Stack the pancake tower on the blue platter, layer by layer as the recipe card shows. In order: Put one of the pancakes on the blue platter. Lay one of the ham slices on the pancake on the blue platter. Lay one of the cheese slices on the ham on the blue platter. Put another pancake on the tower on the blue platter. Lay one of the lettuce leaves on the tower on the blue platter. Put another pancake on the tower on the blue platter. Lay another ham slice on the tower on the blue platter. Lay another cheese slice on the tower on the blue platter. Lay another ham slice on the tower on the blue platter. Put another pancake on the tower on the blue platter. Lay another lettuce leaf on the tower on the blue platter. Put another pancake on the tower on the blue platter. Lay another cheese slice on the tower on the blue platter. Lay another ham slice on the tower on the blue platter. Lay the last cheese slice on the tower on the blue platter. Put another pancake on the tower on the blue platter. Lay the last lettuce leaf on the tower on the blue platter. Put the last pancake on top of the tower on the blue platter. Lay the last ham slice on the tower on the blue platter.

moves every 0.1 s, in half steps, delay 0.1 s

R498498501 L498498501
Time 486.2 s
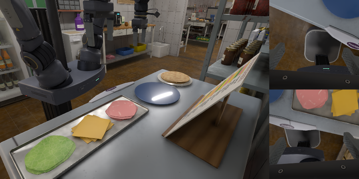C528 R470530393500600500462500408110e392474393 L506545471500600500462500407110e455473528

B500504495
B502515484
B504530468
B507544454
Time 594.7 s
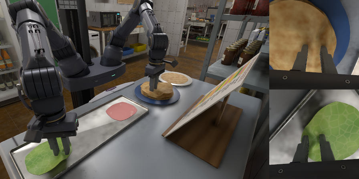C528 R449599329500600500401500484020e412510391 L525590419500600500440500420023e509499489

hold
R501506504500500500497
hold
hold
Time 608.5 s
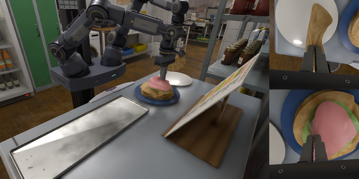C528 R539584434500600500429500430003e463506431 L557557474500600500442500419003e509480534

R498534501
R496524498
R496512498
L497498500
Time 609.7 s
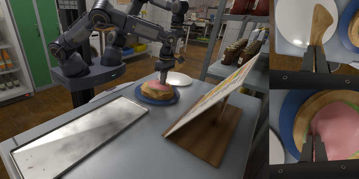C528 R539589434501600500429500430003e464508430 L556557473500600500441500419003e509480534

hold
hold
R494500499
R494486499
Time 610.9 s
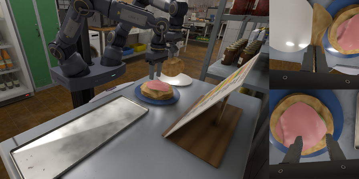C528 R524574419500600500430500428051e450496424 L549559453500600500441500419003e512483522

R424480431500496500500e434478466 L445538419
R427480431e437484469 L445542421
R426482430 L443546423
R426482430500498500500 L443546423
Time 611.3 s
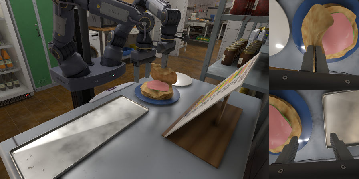C528 R506570401500600500432501427060e431490416 L536570433500600500441500419003e511490504

R427480431500496500500 L444546424
R435482438 L454550437
R446486450498498501500 L468552459
R458488461498498501500 L486552483
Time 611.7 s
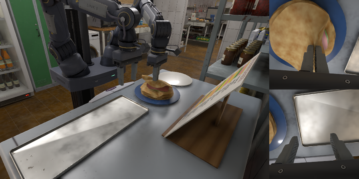C528 R493567389501600500433501426060e422487414 L526579420500600500441501419003e509495493

R469490473 L498546501
R482494485500498500500 L504534509
L504524509
L502510506
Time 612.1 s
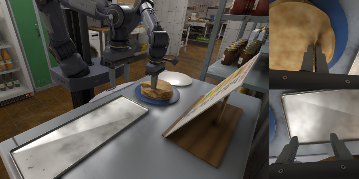C528 R487565383501600500434501425060e417486413 L526589419500600500441500419003e510499490

hold
L501504504
hold
hold
hold
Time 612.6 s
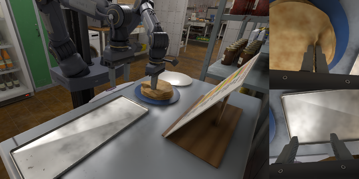C528 R487565383500600500434500425060e417486413 L526589419500600500441500419003e510499490

hold
hold
L501502504500500500521
hold
hold
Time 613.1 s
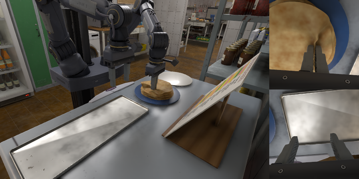C528 R487565383500600500434500425060e417486413 L526589419500600499441500419003e510499490

hold
hold
hold
L502500506
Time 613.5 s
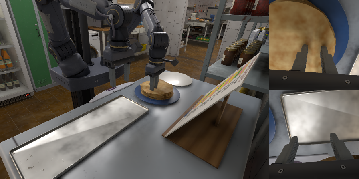C528 R487565383500600500434500425060e417486413 L526589419500600499441500419024e510499490

L502484506
L503466508
L509448516
L519442531500500500536
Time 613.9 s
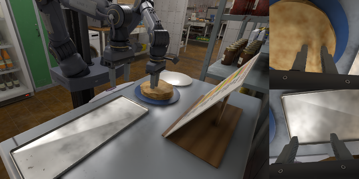C528 R487565383500600500434500425060e417486413 L526584420500600500441500419024e509496492

L536450555500502500500
L550464575
L557474585500502500500
L559478588501504502500
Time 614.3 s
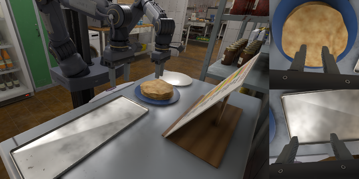C528 R487565383500600500434500425060e417486413 L535575432500600499441500420042e512490505

L558480586501504502500
L558480586500504500500
L557482585e514490558
L559482588502504499500
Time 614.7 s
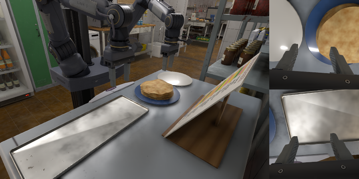C528 R487565383500600500434500425060e417486413 L549571451500600499438499421060e515486519

L557482585
L556482583500504500500
L550484575500504500500
L541486562
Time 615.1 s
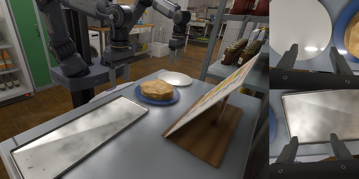C528 R487565383500600500434500425060e417486413 L561567469500600499436499423060e516484529

L532488549502502499500
L523490536500504500500
L511494519
L502498506
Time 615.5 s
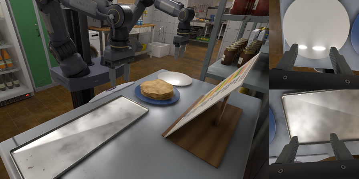C528 R487565383500600500434500425060e417486413 L568565477500600500434500425060e516484533

hold
hold
hold
hold
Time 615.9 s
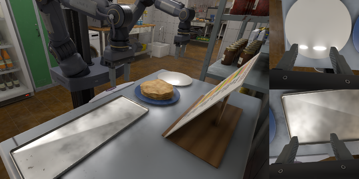C528 R487565383500600500434500425060e417486413 L568565478500600500434500425060e516484533

hold
hold
hold
hold
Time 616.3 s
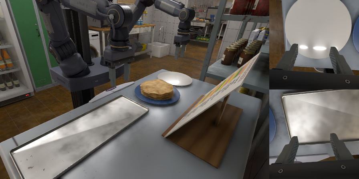C528 R487565383500600500434500425060e417486413 L568565478500600500434500425060e516484533

done
